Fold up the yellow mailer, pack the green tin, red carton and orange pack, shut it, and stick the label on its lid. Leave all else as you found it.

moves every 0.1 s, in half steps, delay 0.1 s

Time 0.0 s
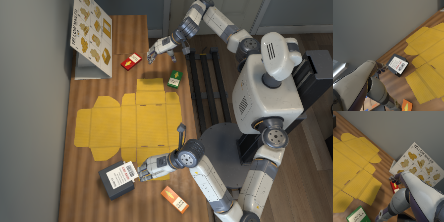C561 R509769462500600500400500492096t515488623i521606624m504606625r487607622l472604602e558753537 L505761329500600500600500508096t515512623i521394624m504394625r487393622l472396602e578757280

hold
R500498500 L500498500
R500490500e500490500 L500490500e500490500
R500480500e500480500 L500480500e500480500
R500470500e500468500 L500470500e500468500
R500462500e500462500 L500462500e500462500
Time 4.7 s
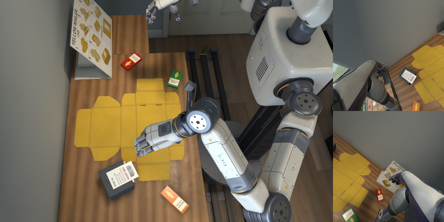C561 R509708465500600500400500491096t515488623i521606624m504606625r487607622l472604602e558693540 L504701332500600500600500509096t515512623i521394624m504394625r487393622l472396602e578697283

R501500498498500499500
R502502490496502498500
R502504486490502498500
R504508480484504498500
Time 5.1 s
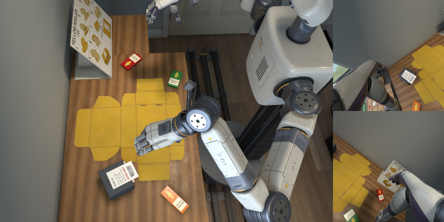C561 R509709464501600498400500492096t515488623i521606624m504606625r487607622l472604602e557693540 L504701332500600500600500509096t515512623i521394624m504394625r487393622l472396602e578697283

R506508474478506495500
R507510466473508493500e505504504
R510510459468510489500e505506504
R512508453460512486500e507506503
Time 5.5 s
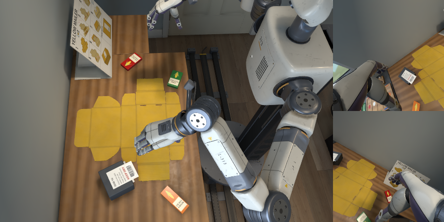C561 R510711458504598481400503497096t515488623i521606624m504606625r487607622l472604602e558694541 L504701333500600500600500509096t515512623i521394624m504394625r487393622l472396602e578697283

R515508448456514482500e509508506
R517506447452516480500e509510504
R523502444448520475500e510514506
R523496443444522469500e513514510
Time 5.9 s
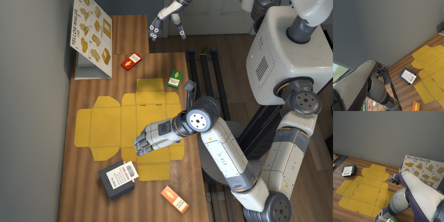C561 R514712445513586450402517504096t515488623i521606624m504606625r487607622l472604602e559696542 L504701332500600500600500509096t515512623i521394624m504394625r487393622l472396602e578696283

R524490441440524463500e512514507
R526486441436526457500e516512509
R527478444434528450500
R524472451433530443500
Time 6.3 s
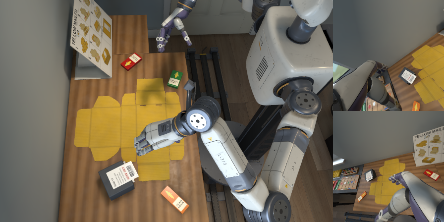C561 R519708432520551416412547507096t515488623i521606624m504606625r487607622l472604602e562699543 L504701332500600500600500509096t515512623i521394624m504394625r487393622l472396602e578696283

R519466458431530435500e515516506
R514462465430530428500e518512509
R509460473430530422500e517512507
R502460484431528416500e520514510
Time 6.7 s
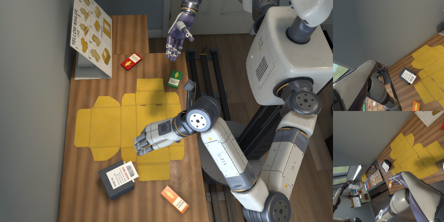C561 R523698422510495401444583490096t515488623i521606624m504606625r487607622l472604602e565702545 L504701332500600500600500508096t515512623i521394624m504394625r487393622l472396602e578697283

R496462494430526411500e521512511
R489464500427524408500e519514508
R477470499421520401500e505526498
R461478501415516396500e496544490
